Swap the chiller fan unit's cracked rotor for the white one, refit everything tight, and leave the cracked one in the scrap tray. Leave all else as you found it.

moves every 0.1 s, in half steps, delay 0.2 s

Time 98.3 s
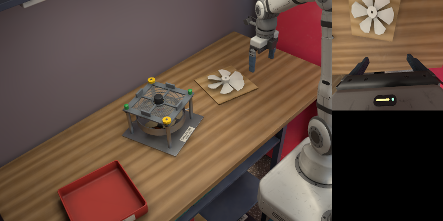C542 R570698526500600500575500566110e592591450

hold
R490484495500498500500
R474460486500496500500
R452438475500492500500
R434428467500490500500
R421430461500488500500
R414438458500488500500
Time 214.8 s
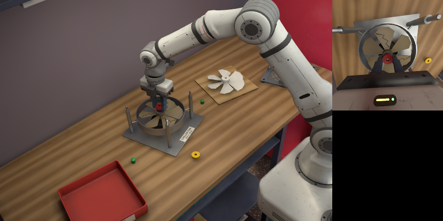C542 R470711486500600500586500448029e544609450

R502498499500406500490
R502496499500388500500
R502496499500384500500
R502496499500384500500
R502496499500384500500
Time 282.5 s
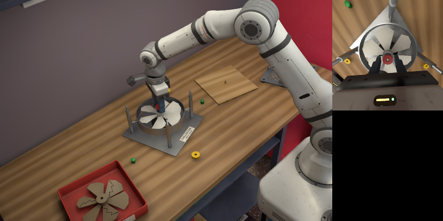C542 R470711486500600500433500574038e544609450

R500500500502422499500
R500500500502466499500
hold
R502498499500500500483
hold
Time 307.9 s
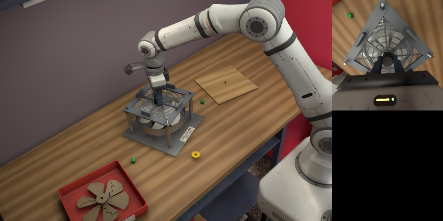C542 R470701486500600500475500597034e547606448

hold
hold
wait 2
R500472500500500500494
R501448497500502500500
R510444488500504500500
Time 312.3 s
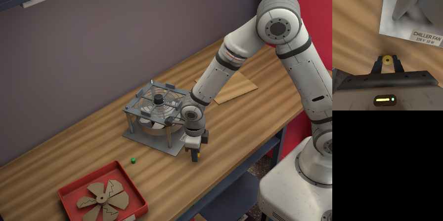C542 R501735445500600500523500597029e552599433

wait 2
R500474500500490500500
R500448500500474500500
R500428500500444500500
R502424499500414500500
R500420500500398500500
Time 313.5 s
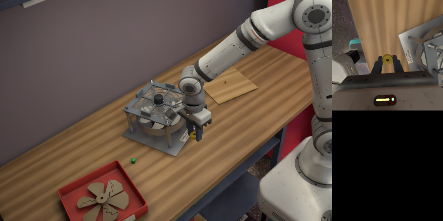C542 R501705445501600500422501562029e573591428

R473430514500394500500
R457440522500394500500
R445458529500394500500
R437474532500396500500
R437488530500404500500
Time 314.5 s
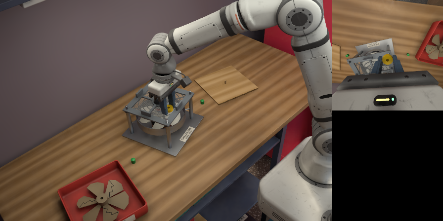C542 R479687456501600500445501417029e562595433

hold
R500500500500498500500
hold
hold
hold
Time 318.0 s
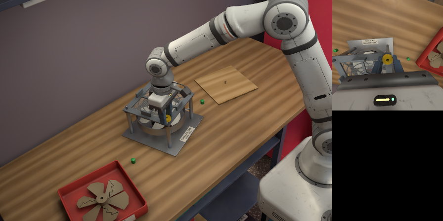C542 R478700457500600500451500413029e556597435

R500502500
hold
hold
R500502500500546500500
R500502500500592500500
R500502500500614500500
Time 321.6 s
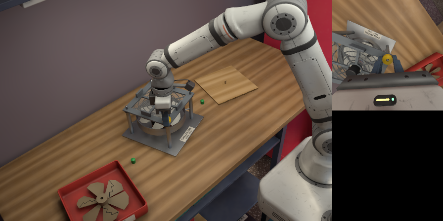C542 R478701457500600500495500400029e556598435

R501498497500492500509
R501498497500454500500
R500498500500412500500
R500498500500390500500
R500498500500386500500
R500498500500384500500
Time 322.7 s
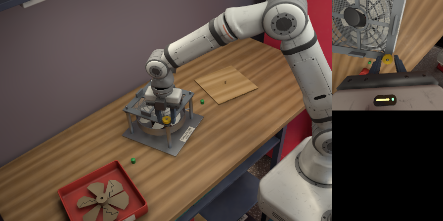C542 R478700457500600500600500493038e556598434

R500500500500386500500
R500500500500386500500
R500500500500386500500
R500500500500386500500
R500498500500384500500
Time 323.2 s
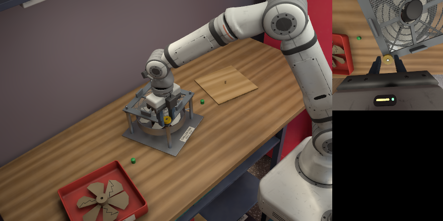C542 R478701457500600500557500582038e556598434

R502498499500384500500
R500500500500386500500
R500500500500386500500
R500500500500386500500
R500500500500384500500
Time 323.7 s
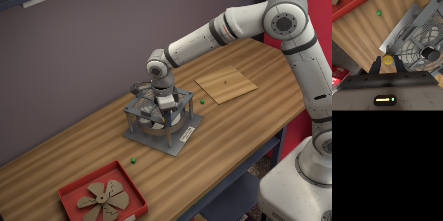C542 R478701457500600500458500591038e556598434

R500500500500384500500
R500500500500392500500
R500500500500432500500
R500498500500474500500
hold
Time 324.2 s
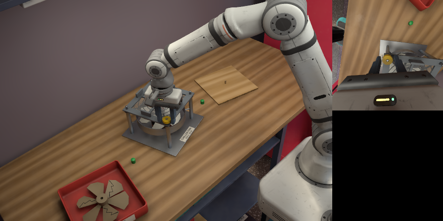C542 R478701457501600500403501523038e556598435

R500500500501500502483
hold
R502500499500500500500
hold
hold
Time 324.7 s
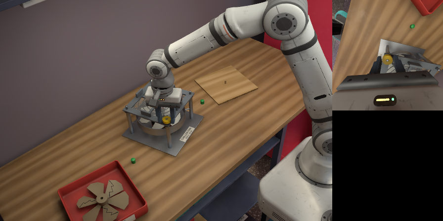C542 R478701457500600500402500521029e556598434

hold
R500500500500508500500
R500500500500546500500
R500500500500588500500
R500500500500610500500
R500500500500614500500
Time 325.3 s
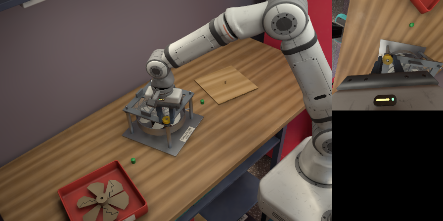C542 R478701457500600500413500550029e556598434

R502500499499614498500
R502500499498616501500
R502500499498616501500
R501500497499614498500
R501500497499614498500
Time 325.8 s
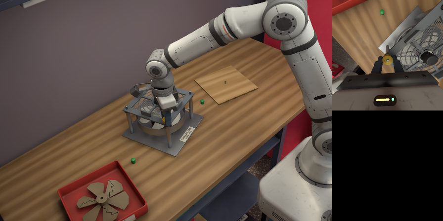C542 R478701457499600500488500599029e556598434

R501500497498616501500
R501500497498616501500
R501500497498614501500
R501500497498614501500
R501500497498616501500
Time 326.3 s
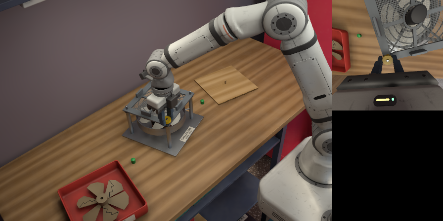C542 R478701457500600501579500561029e556598434

R501500497498616501500
R500500496498614501500
R499500496498614501500
R499500496498616501500
R499500496500616500500
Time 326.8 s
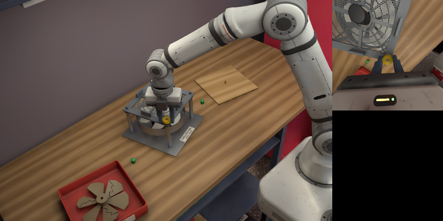C542 R478701457501600500589500454029e556598435

R499500496500616500500
R499500496500614500500
R499500498500606500500
R499500498501570502500
hold
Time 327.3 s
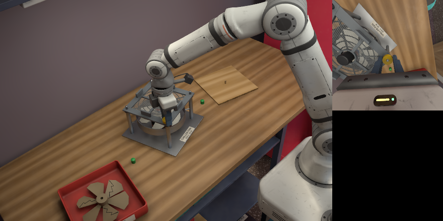C542 R478701457501600500508500400029e556598435

hold
R499500498500500500500
hold
R499500498500500500510
R499500498500500500509
hold
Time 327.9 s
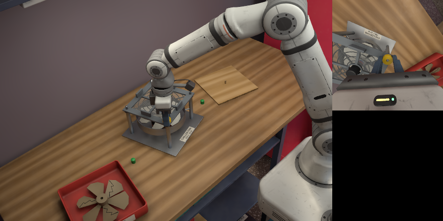C542 R478701457500600500495500400036e556598435

hold
R500498500500492500500
R500498500500454500500
R500500500500412500500
R500500500500390500500
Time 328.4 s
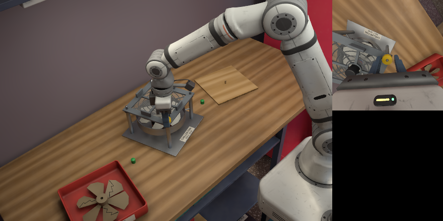C542 R478701457500600500516500401038e556598434

R500500500500386500500
R500500500500384500500
R500500500500384500500
R500500500500384500500
R500498500498386501500
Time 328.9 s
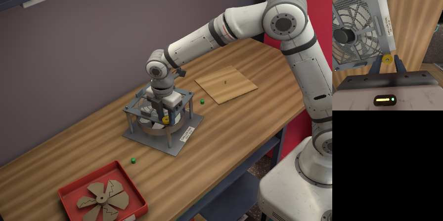C542 R478701457500600500593500464038e556598434

R500498500498386501500
R500500500500386500500
R500500500501386502500
R500500500500384500500
R500498500500384500500
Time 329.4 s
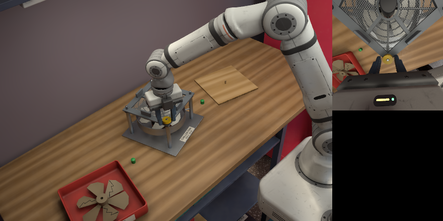C542 R478701457500600500585500553038e556598434

R500500500500386500500
R500500500500386500500
R502500499500386500500
R500500500500384500500
R500500500501384502500
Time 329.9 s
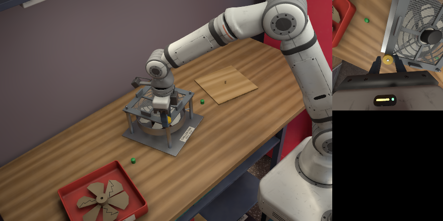C542 R478701457500600500488500599038e556598435

R500500500501386502500
R500498500500386500500
R500498500500386500500
R500500500500392500500
R502500499500430500500
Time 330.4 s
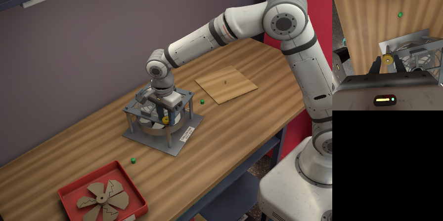C542 R478701457500600500409500541038e556598435

hold
R500500500
R500500500500500500483
hold
hold
hold
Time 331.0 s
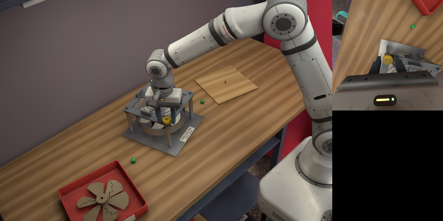C542 R478701457500600500402501521034e556598435

hold
hold
R500500500500508500491
R500500500500546500500
R500500500500588500500
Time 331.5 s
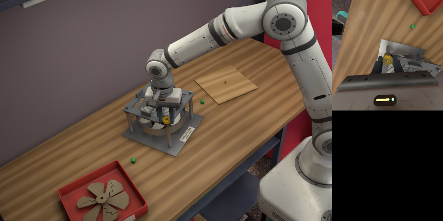C542 R478701457500600500403500522028e556598435

R500500500500610500500
R500500500500614500500
R502500499500616500500
R502500499500616500500
R502500499500614500500
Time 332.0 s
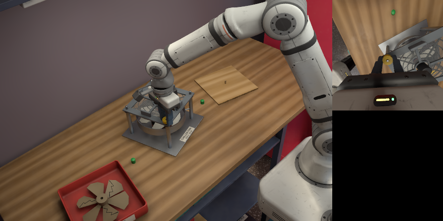C542 R477701457500600500468500595028e556598435

R502500499499614498500
R502500499499616498500
R501500497499616498500
R501500497500614500500
R501500497500614500500
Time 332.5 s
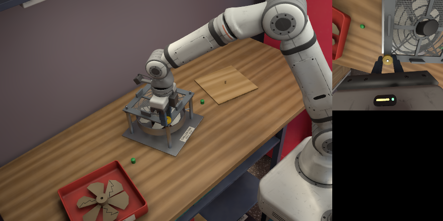C542 R478701457500600500557500582028e556598435

R501500497500614500500
R500500496500616500500
R500500496500616500500
R500500496498614501500
R500500496498614501500
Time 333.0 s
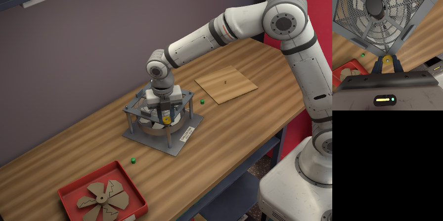C542 R478701457500600501599500483028e556598434

R499500498500616500500
R499500498500616500500
R499500498500614500500
R499500498498614501500
R499500498498608501500
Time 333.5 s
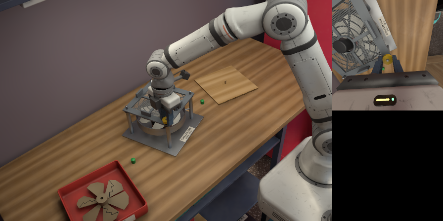C542 R478701457500600501536501407027e556598434

R499500498498570501500
hold
hold
R499498498500500500500
hold
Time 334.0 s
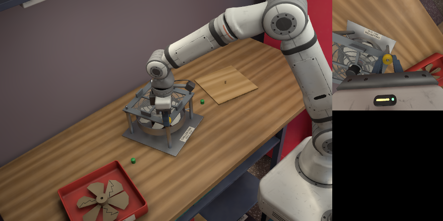C542 R478701457500600500495500400027e556598434

hold
R499498498500500500511
hold
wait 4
R500500500500492500500
R500500500500454500500
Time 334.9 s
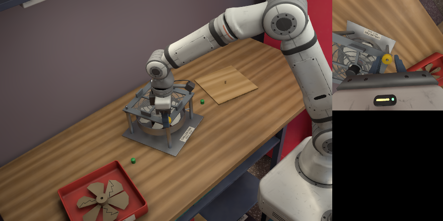C542 R478701457500600500495500400038e556598434

R500500500500412500500
R502500499500390500500
R502500499500386500500
R500500500500384500500
R500500500500384500500
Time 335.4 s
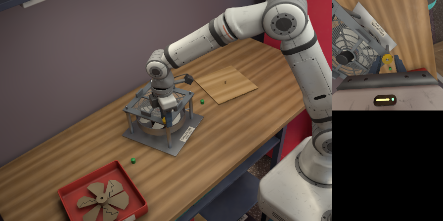C542 R478701457500600500554500416038e556598434

R500500500500386500500
R500500500500386500500
R500500500500386500500
R500500500500386500500
R500498500500386500500
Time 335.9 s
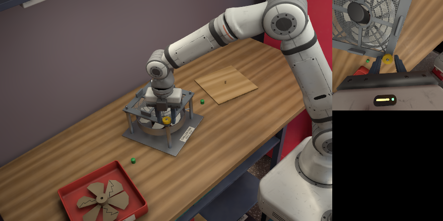C542 R478701457500600500599500514038e556598435

R500498500500384500500
R500500500500384500500
R500500500500386500500
R500500500500386500500
R500500500500386500500
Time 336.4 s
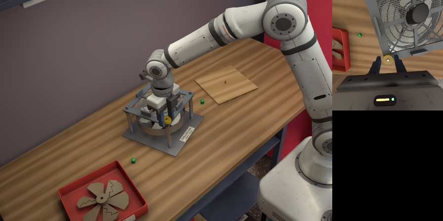C542 R478701457500600500539500592038e556598435

R500500500501386502500
R500500500501386502500
R502498499500384500500
R502498499500384500500
R500500500500386500500
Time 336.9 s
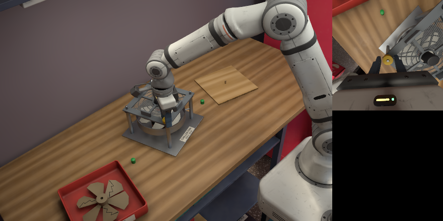C542 R478701457500600500441500581038e556598435

R500500500501386502500
R500500500501386502500
R500500500500394500500
R500500500502432499500
R500500500500472500500
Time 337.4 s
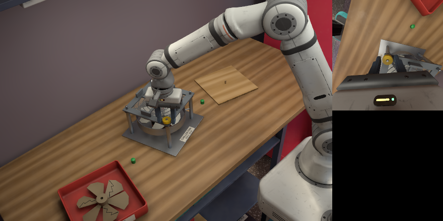C542 R478701457500600500400500502038e556598435

hold
R501498502500500500479
hold
hold
hold
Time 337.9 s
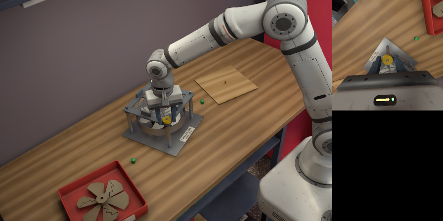C542 R478701457500600500402500480037e556598435

hold
hold
R499500498500508500500
R499500498500544500500
R499500498500584500500
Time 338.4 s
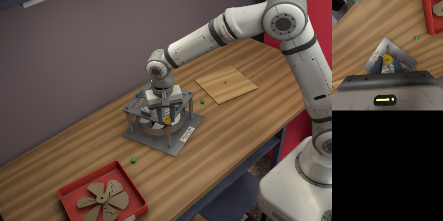C542 R478701457500600500402500481029e556598435

R499500498500606500500
R499500498500610500500
R499500498500610500500
R499500498500610500500
R499500498500612500500
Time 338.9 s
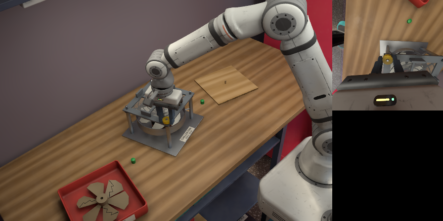C542 R478701457500600500417500556029e556598435

R499500498500612500500
R499500498500610500500
R501500497500610500500
R501500497500612500500
R501500497500612500500
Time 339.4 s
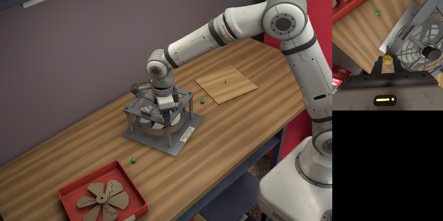C542 R478701457500600500511500599029e556598435

R501500497500610500500
R501500497500610500500
R501500497499610498500
R501500497499612498500
R501500497499612498500
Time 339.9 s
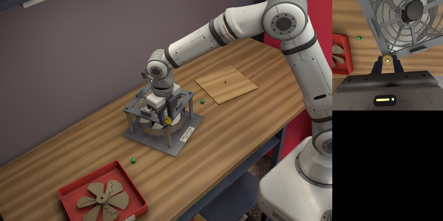C542 R478701457500600500584500554029e556598435

R499500498499604498500
R499500498499566498500
R499500498500526500500
hold
hold
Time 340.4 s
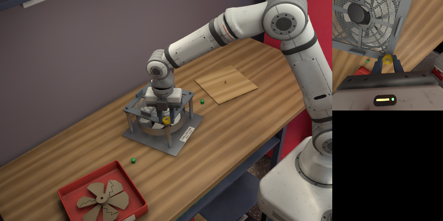C542 R478701457500600500598500479029e556598435

R499500498499516498500
R499500498499532498500
R499500498499540498500
R499500498499540498500
R499500498499540498500
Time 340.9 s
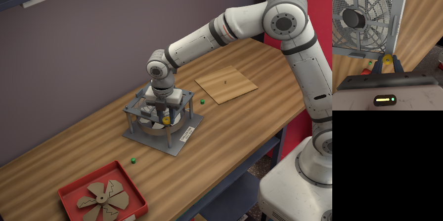C542 R478701457500600500593500464029e556598435

R499500498499540498500
R499500498499540498500
R499500498499540498500
R499500498499540498500
R499500498498542501500
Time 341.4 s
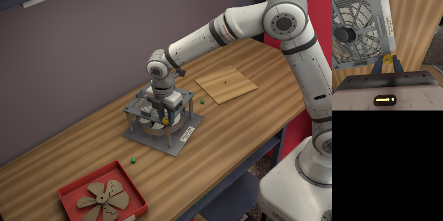C542 R478701457500600500573500432029e556598434

R499500498498542501500
R499500498500540500500
R499500498499530498500
R499500498500520500500
R502500499500516500500
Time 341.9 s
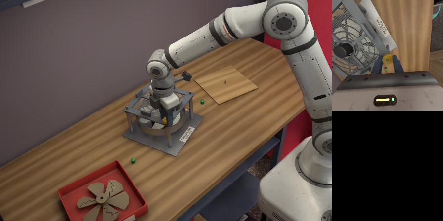C542 R478701457500600500548500412028e556598434

R502500499500514500500
R502500499500514500500
R502500499500516500500
R502500499500524500500
R502500499499532498500
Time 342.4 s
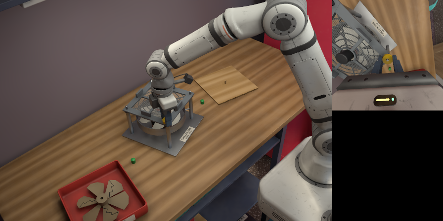C542 R478701457500600500536500407027e556598434

R501500497499540498500
R501500497500540500500
R500500500500494500500
R500500500500480500500
hold
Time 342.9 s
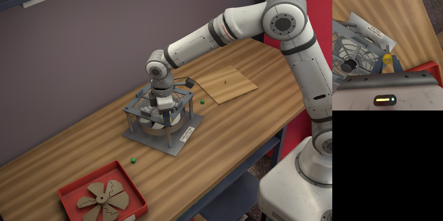C542 R478701457500600500510500401027e556598435

hold
hold
R502500499500510500500
R502500499500520500513
R502500499500518500500
hold
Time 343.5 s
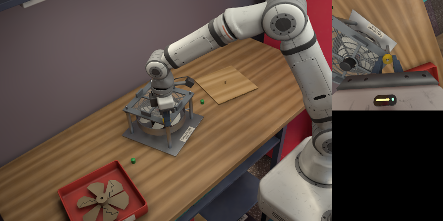C542 R478701457500600500513500401027e556598434

hold
hold
hold
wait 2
R499474503500492500500
R499450509500484500503
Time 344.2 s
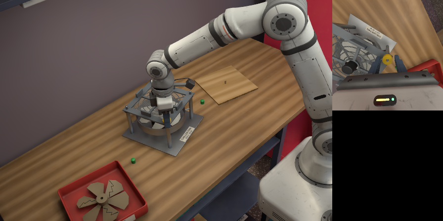C542 R478701457500600500509500400040e556598434

R499452530500472500500
R500474558500460500500
R496492587500448500500
R495498607500438500500
R496500615500432500500
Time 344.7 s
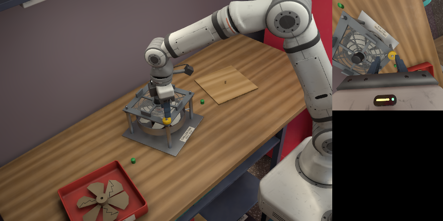C542 R477693468500600500538500407043e557598438

R497500617500432500500
R496500615500432500500
R496500615502430499500
R496500615502430499500
R498500614500430500500
